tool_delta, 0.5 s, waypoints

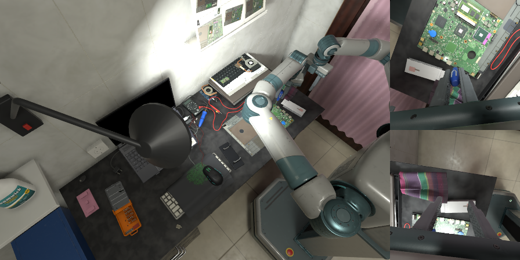R 545 984 786, 0 100 0, 64 0 -77, 61. L 408 1014 740, -1 100 0, -97 -1 22, 19. Base. Camera 1131, -5 88 47, 100 5 0

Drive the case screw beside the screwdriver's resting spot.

R500500500 L497499500501501382481 B500500500
